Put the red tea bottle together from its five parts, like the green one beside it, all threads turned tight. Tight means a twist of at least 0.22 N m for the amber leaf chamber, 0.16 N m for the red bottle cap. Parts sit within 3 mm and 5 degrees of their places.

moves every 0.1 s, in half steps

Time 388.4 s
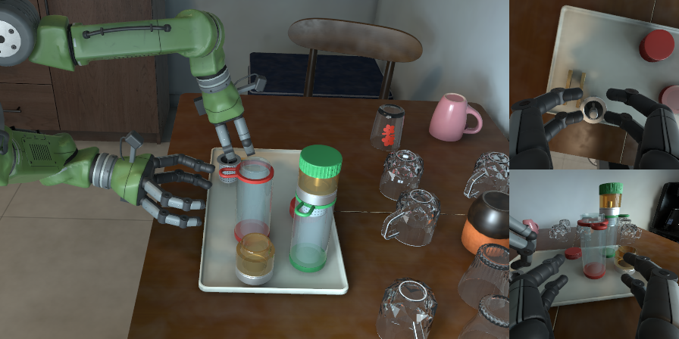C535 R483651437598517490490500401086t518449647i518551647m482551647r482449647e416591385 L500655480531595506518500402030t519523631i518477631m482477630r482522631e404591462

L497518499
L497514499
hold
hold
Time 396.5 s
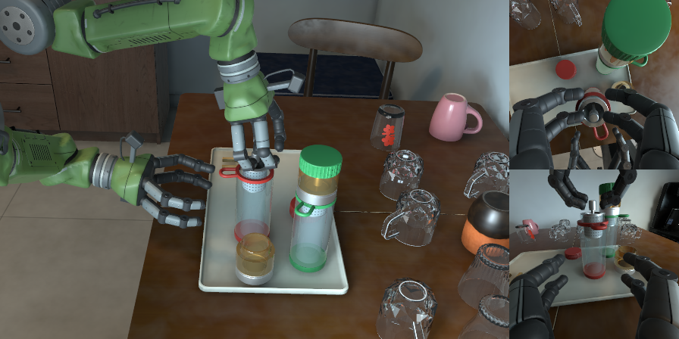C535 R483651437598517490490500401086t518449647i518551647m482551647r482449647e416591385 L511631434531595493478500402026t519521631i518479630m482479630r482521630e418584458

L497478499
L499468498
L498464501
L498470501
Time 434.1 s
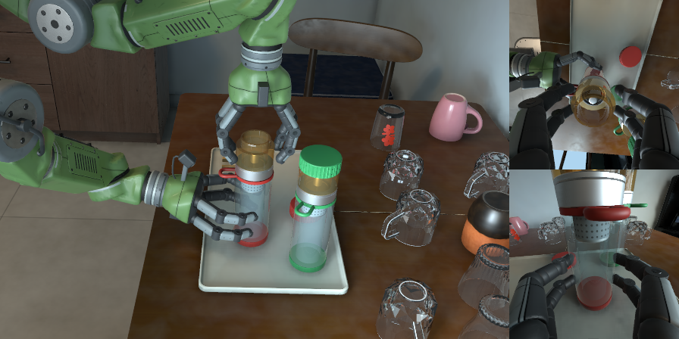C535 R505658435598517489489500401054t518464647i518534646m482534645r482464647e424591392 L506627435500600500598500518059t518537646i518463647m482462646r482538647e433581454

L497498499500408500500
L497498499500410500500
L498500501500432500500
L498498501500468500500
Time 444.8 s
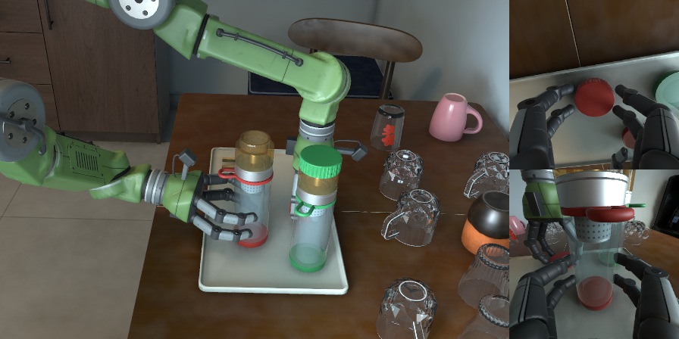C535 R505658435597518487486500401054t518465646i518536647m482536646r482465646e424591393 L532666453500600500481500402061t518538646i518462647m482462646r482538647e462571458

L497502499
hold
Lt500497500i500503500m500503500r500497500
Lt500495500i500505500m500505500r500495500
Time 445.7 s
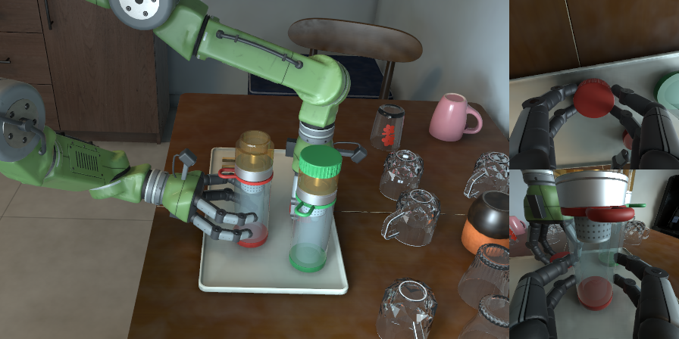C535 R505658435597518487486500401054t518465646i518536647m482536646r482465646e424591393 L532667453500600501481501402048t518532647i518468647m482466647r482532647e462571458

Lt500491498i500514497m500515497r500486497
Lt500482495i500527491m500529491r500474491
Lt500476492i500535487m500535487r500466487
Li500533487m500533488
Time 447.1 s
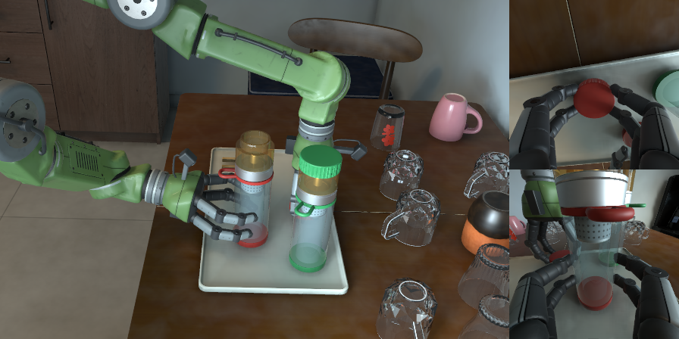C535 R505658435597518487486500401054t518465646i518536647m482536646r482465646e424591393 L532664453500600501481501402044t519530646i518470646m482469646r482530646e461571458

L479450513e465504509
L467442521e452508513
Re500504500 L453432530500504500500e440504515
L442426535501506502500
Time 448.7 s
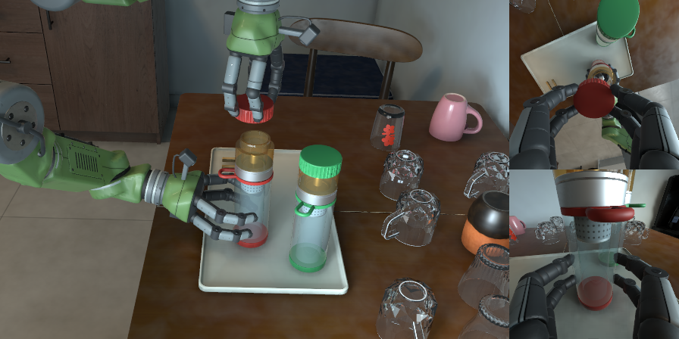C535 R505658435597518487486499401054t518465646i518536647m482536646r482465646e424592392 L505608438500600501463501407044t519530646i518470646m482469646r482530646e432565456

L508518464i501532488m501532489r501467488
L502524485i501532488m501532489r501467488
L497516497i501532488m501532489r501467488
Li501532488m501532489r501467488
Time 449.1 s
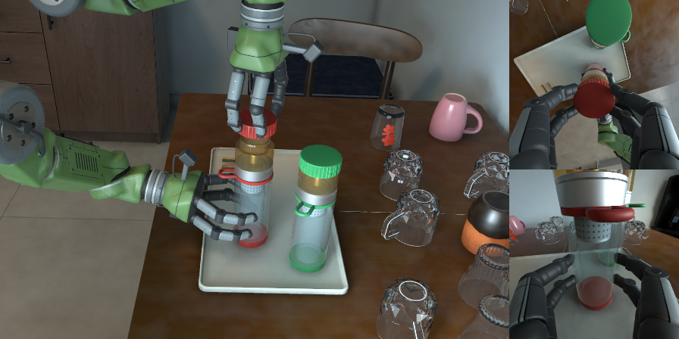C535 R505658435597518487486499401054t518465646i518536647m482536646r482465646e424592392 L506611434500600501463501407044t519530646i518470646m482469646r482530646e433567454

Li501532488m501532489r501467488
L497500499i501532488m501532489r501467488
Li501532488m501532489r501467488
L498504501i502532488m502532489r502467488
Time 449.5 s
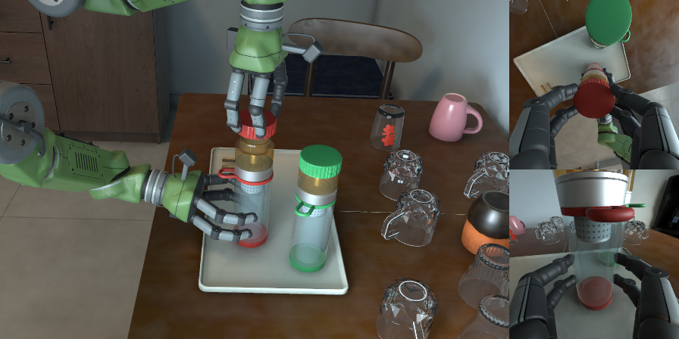C535 R505658435597518487486499401054t518465646i518536647m482536646r482465646e424592392 L506612434500600501463501407044t519530646i518470646m482469646r482530646e433567454

L500506500i502532488m502532489r502467488
L500508500i502532488m502532489r502468488
L497508499i502532488m502532489r502468488
L497510499i502532488m502532489r502467488
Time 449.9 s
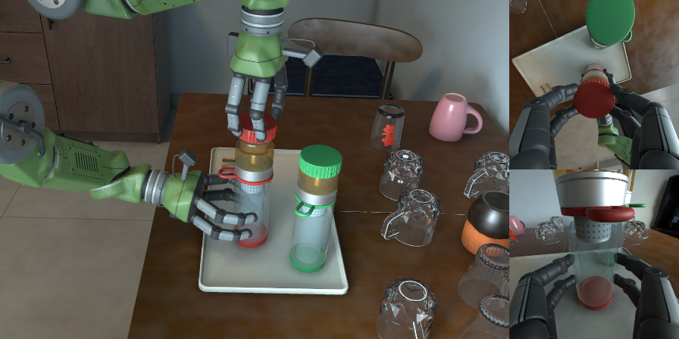C535 R505658435597518487486499401054t518465646i518536647m482536646r482465646e424592392 L506614435500600501463501407044t519530646i518470646m482469646r482530646e433568454

L497510499500502500500i502532489m502532489r502467489
L497508499i502532489m502532489r502468489
L497508499i502532488m502532489r502468488
L497508499i502532488m502532489r502468488
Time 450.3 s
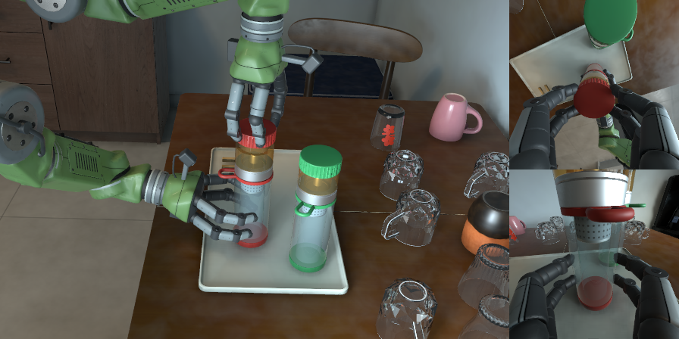C535 R505658435597518487486499401054t518465646i518536647m482536646r482465646e424592392 L506616434500600501462501408044t519530646i518470646m482469646r482530646e433569454

L497508499i502532488m502532489r502468488
L497508499i502532489m502532489r502468489
L497508499i502532489m502532489r502468489
Li502532488m502532489r502468488
L498504501i502532488m502532489r502468488
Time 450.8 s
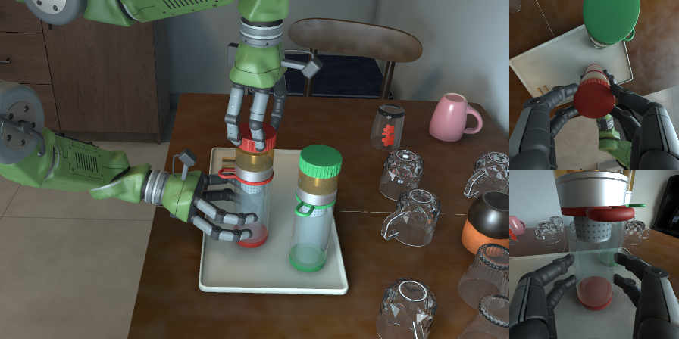C535 R505658435597518487486500401054t518465646i518536647m482536646r482465646e424592392 L506618434500600501462501408044t519530646i518470646m482469646r482530646e433570454

L497498499i502532489m502532489r502468489
L497498499i502532489m502532489r502468489
Li502532489m502532489r502468489
Li502532489m502532489r502468489
Li502532489m502532489r502468489
Li502532489m502532489r502468489
L498498501500516500500i502532489m502532489r502468489
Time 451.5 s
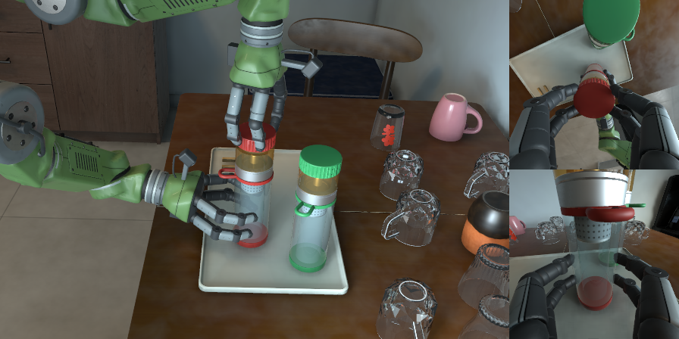C535 R505658435597518487486500401054t518465646i518536647m482536646r482465646e424592392 L506618434500600501462501408044t519530646i518470646m482469646r482530646e433570454

L498500501500558500500i502532489m502532489r502468489
L497500499500596500500i502532489m502532489r502468489
L497500499502610499500i502532489m502532489r502468489
Re500498500 L497500499500612500500i502532489m502532489r502468489e504526499
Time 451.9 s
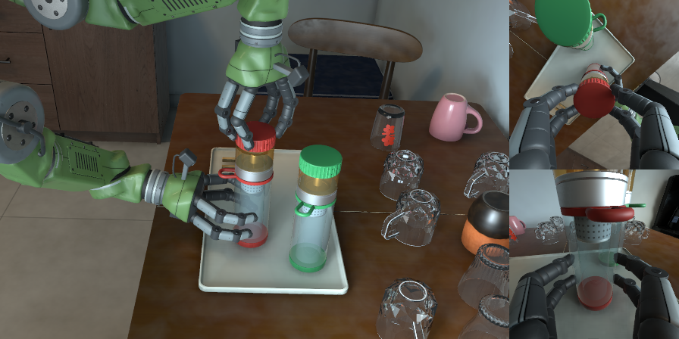C535 R505658435597518486486499401054t518465646i518536647m482536646r482465646e424592392 L506618434501600501418501443044t519530646i518470646m482469646r482530646e433572454

L497500499500614500500i502532489m502532489r502468489
L498500501500612500500i502532489m502532489r502468489
L500500500500612500500i502532489m502532489r502468489
L500500500500612500500i503532489m503532489r503468489
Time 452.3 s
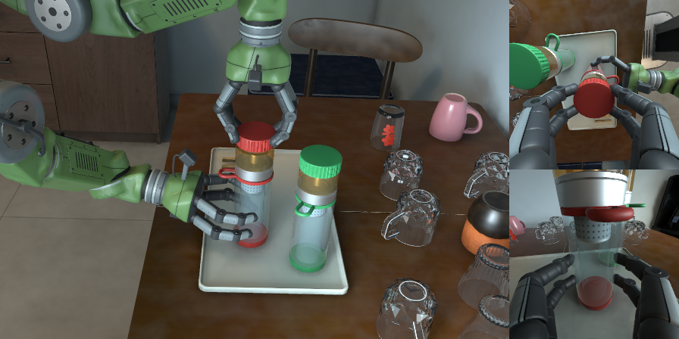C535 R505658435597518486486500401054t518465646i518536647m482536646r482465646e424592393 L506618434501600500402501521044t519530646i518470646m482469646r482530646e434577454

L497500499500612500500i503532489m503532489r503468489e502502499
L497500499500612500500i503532489m503532489r503468489
L497500499500614500500i503532489m503532489r503468489e500502500
L497500499499614498500i503532489m503532489r503468489e500500500
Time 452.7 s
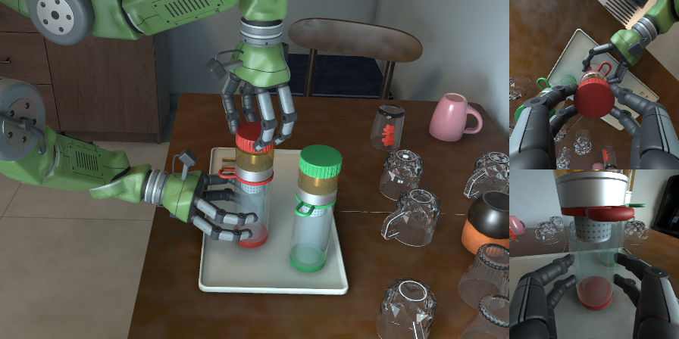C535 R505658435597518486486499401054t518465646i518536647m482536646r482465646e424591393 L506618434500600499449501586044t519530646i518470646m482469646r482530646e434577454

Re498506494 L497500499500612500500i503532489m503532489r503468489e500496500
L497500499500612500500i503532489m503532489r503468489e502496499
L499500498500612500500i503532489m503532489r503468489
L500500500499614498500i503532489m503532489r503468489e502502499
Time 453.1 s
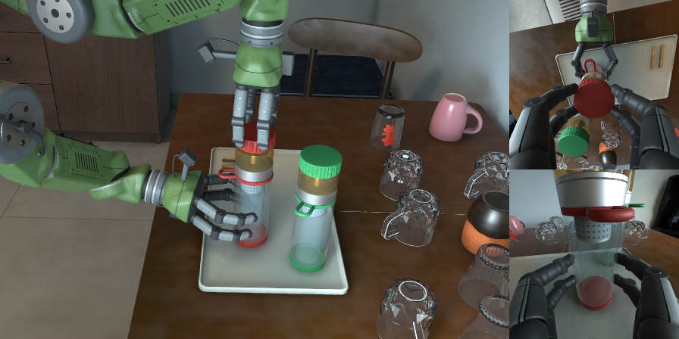C535 R505658435597518486486500401054t518465646i518536647m482536646r482465646e424592392 L506618434499600499518501598044t519530646i518470646m482469646r482530646e435577454

L500500500499614498500i503532489m503532489r503468489e500498500
L497500499500612500500i503532489m503532489r503468489e500496500
L497500499502612499500i503532489m503532489r503468489e502500499
L497500499500614500500i503532489m503532489r503468489e502502499
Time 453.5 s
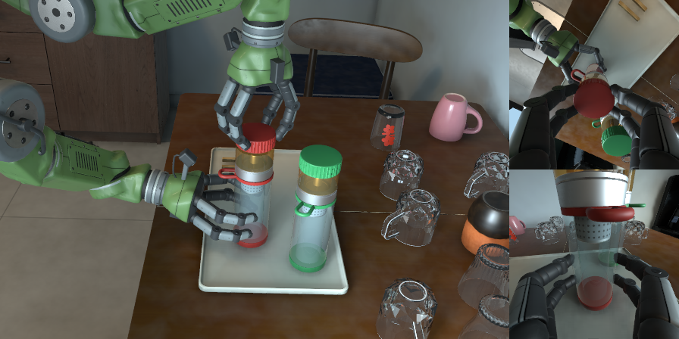C535 R505658435597518486486499401054t518465646i518536647m482536646r482465646e424592393 L506618434499600499584501554044t519530646i518470646m482469646r482530646e435576454

L497500499500614500500i503532489m503532489r503468489e500500500
L497500499500612500500i503532489m503532489r503468489e500498500
L497500499500612500500i503532489m503532489r503468489
L497500499500612500500i503532489m503532489r503468489
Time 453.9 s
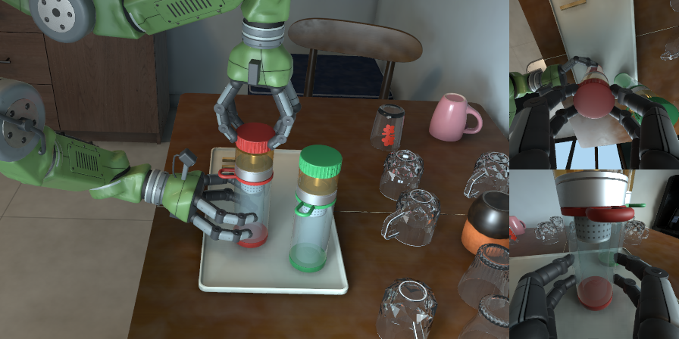C535 R505658435597518486486500401054t518465646i518536647m482536646r482465646e424591393 L506618434499600500594501466044t519530646i518470646m482469646r482530646e435577454

L497498499500614500500i503532489m503532489r503468489
L497500499500596500500i503532489m503532489r503468489
L499498498500554500500i503532489m503532489r503468489
Rt500522494i500465488r500533489 Li503532489m503532489r503468489
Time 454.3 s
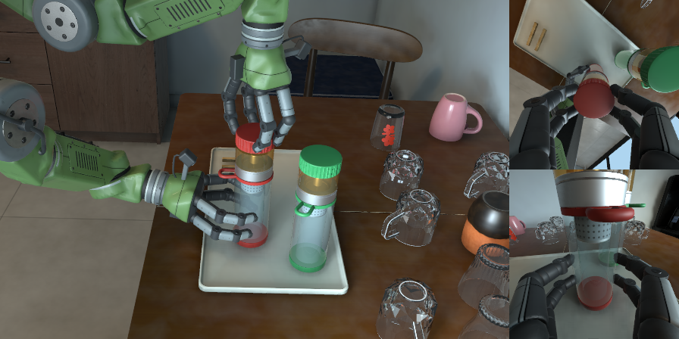C535 R505658435597518486486500401054t518465646i518536647m482536646r482465646e424591393 L506618434499600501556501417044t519530646i518470646m482469646r482530646e436580453

Li503532489m503532489r503468489
Li503532489m503532489r503468489
L497500499t499486497i502520495m502520495r502480495
Lt500498500i500504500m500504500r500496500
Lt500501500i500499500m500499500r500501500
L498500501500498500500t500501500i500499500m500499500r500501500
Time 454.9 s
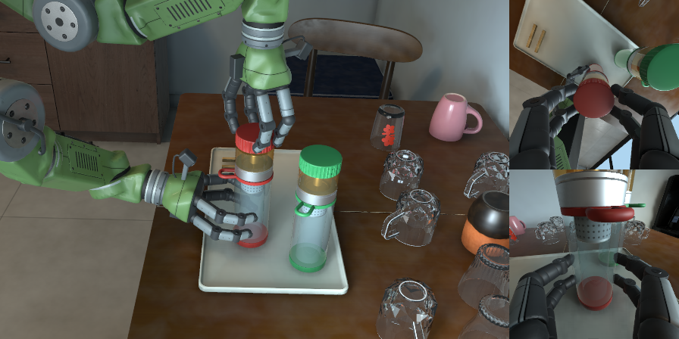C535 R505658435597518487486500401054t518465646i518536646m482535646r482465646e424591393 L506618434499600501554501416048t519531646i518468647m482467646r482532647e436580453

L498500501500490500500t500502500i500499500m500499500r500502500
L497500499500472500500t500502500i500498500m500499500r500502500
L497500499500448500500t500505500i500495500m500496500r500506500
L497498499500420500500i500494500m500495500r500506500
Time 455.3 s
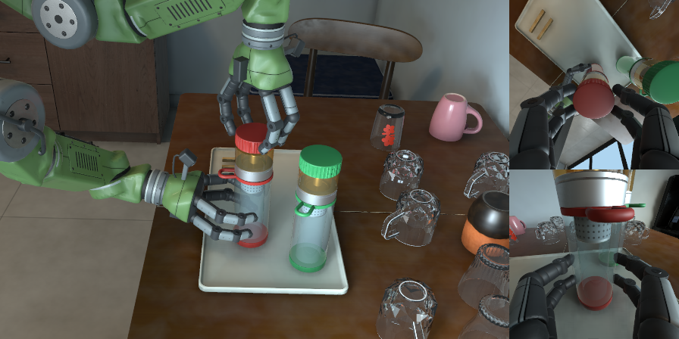C535 R505658435597518487486500401054t518465646i518536646m482535646r482465646e424591393 L506618434499600500575501434055t519535646i518465647m482465646r482536647e435579454

L497498499500402500500m500497500r500504500
L498498501500394500500i500498500r500501500
L498498501502394499500
L497498499502394499500i500501500
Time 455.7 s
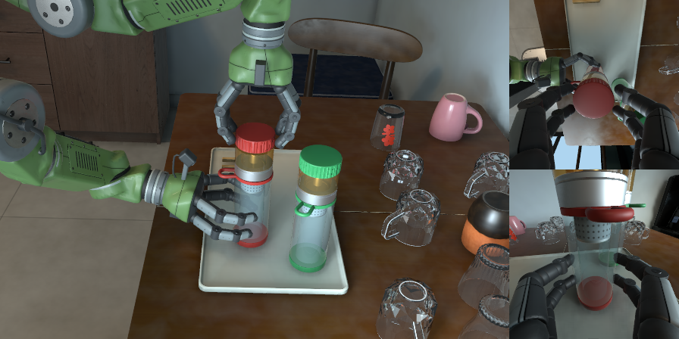C535 R505658435597518487486499401054t518465646i518536646m482535646r482465646e424591393 L506618435499600500600501504060t519537646i518462647m482462646r482538647e434575454

L497498499499394498500
L497498499499392498500
L497498499500392500500
L497500499500394500500
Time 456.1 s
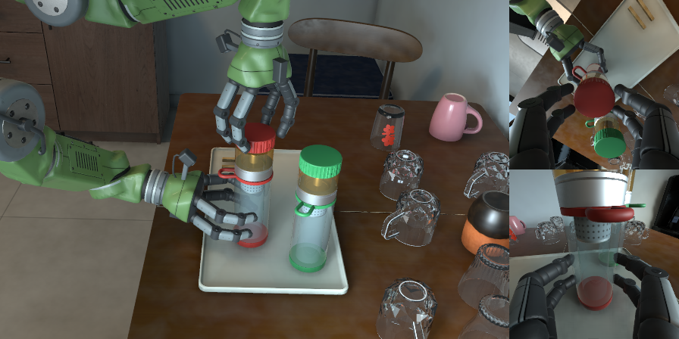C535 R505658435597518487486499401054t518465646i518536646m482535646r482465646e424591393 L506618434499600499568501573059t519537646i518462647m482462646r482538647e433571455

L498498501500394500500
L498498501500394500500
L497498499500394500500
L497500499500394500500e500496500
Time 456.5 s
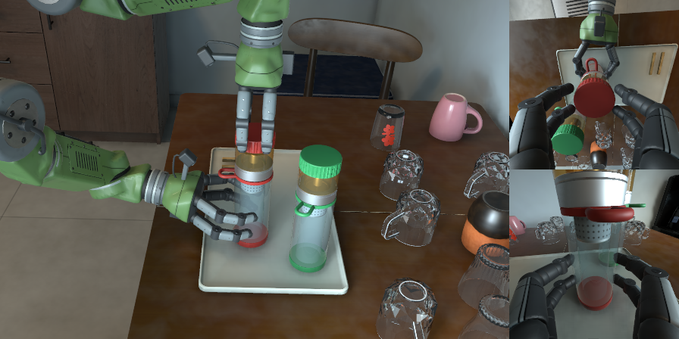C535 R505658435597518487486499401054t518465646i518536646m482535646r482465646e424591393 L506618434500600499497501600059t519537646i518462647m482462646r482538647e432566455

L497500499500394500500
L499498498500394500500e502502499
L497498499500392500500
L497498499500392500500e500504500
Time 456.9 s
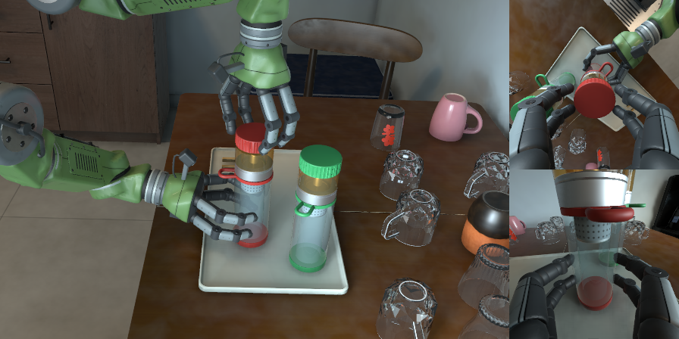C535 R505658435597518487486500401054t518465646i518536646m482535646r482465646e424592392 L506618435501600499428501569059t519537646i518462647m482462646r482538647e432566455

Re501496502 L497498499500394500500e502504499
L497498499500394500500e502504499
L497498499500394500500e502498499
L497500499500392500500e502500499
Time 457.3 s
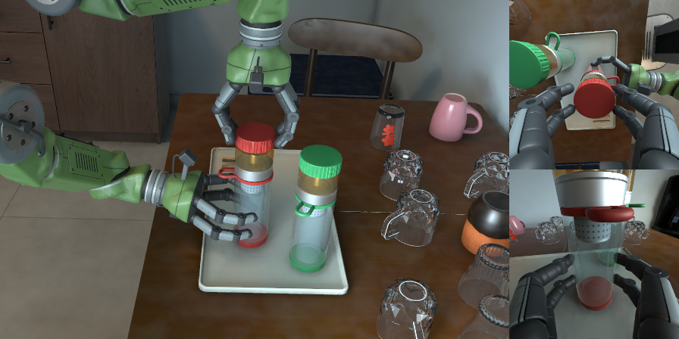C535 R505658435597518487486499401054t518465646i518536646m482535646r482465646e424592392 L506618434501600500400501509059t519537646i518462647m482462646r482538647e432567455

L497498499500392500500e502502499
L497498499500394500500e502500499
L499498498502394499500e502498499
L499498498502394499500e502496499
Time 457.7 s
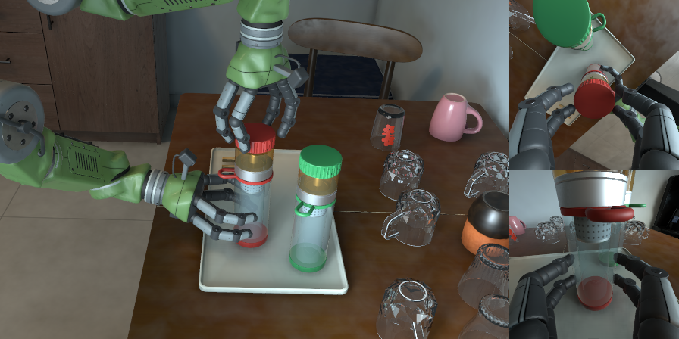C535 R505658435597518487486499401054t518465646i518536646m482535646r482465646e424592392 L506618434500600501429501429059t519537646i518462647m482462646r482538647e432566454

L497500499500392500500e502500499
L498500501499392498500e500500500
L498500501500408500500
L497498499500450500500
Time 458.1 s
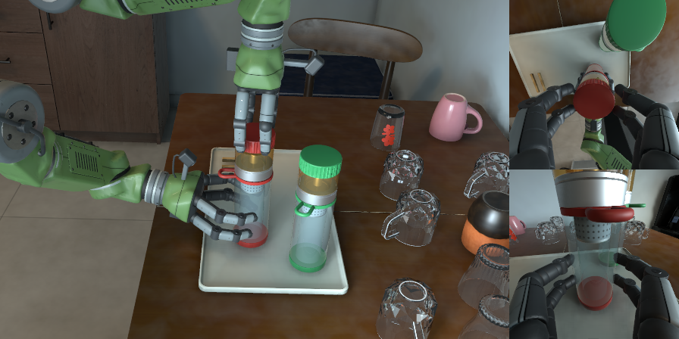C535 R505658435597518487486499401054t518465646i518536646m482535646r482465646e424592392 L506618434500600501491501400059t519537646i518462647m482462646r482538647e432566454

hold
L497498499
L497498499500500500500
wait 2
Lt499496500i500505500m500504500r500495500
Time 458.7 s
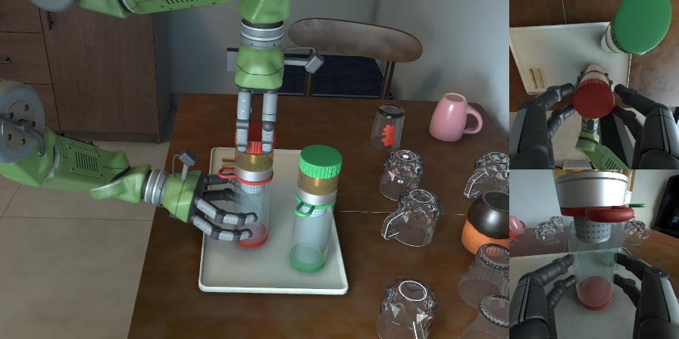C535 R505658435597518487486500401054t518465646i518536646m482535646r482465646e424592392 L506618434500600501493501400059t519537646i518462647m482462646r482538647e432565454

Lt499495500m500505500
L497498499500502500500i500505500r500495500
L497498499500510500500t500495500i500505500m500505500r500495500
L497500499500544500500t500495500i500505500m500505500r500495500
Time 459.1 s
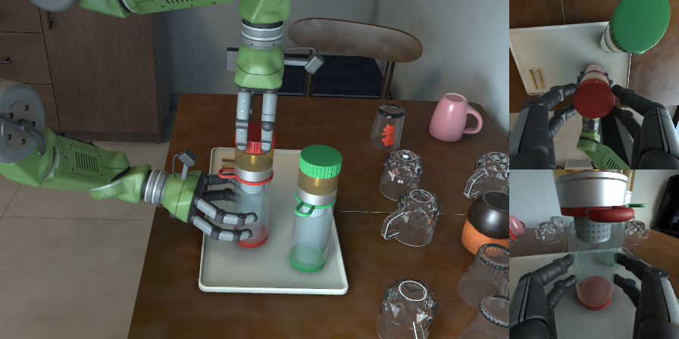C535 R505658435597518487486500401054t518465646i518536646m482535646r482465646e424592392 L506618434500600501490501400049t518532646i518467647m482467646r482533647e432565454

L497500499500582500500t501500500i500501500m500501500r500499500
Re500498500 L498500501500604500500t500492498i500514497m500513497r500487497e502526499
L498500501499608498500t500483495i500526492m500526493r500474492
L497500499499608498500t500476492i500534487m500534488r500466487
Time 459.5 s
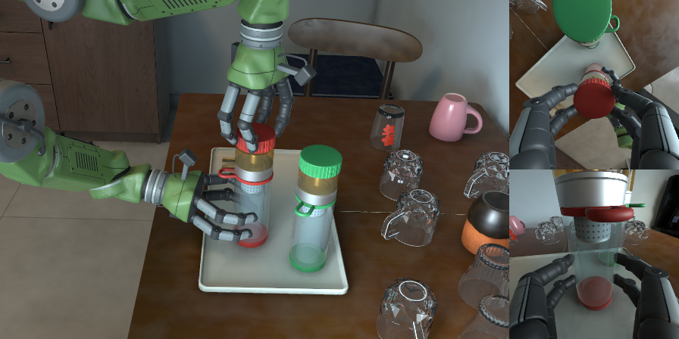C535 R505658435597518487486500401054t518465646i518536646m482535646r482465646e424592393 L506618435501600500430501428045t519530646i518470646m482469646r482531646e432569454

L497498499500610500500i500532488m500532489
L497498499502610499500r500467488
L499498498500610500500
L497498499500610500500
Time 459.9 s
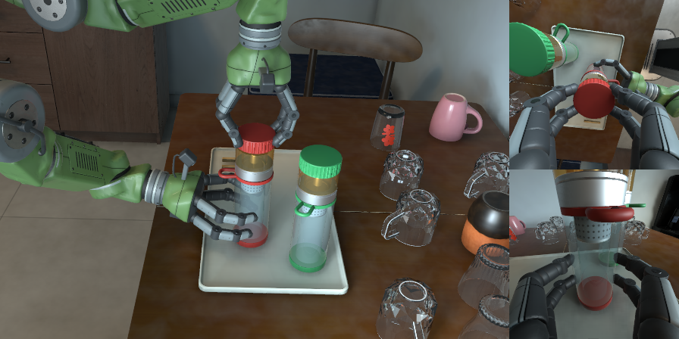C535 R505658435597518486486500401054t518465646i518536646m482535646r482465646e424592393 L506619434501600500400501500043t519529646i518470646m482470646r482530646e433573454

L497498499500608500500
L498498501500608500500
L499498498500610500500
L499498498500610500500
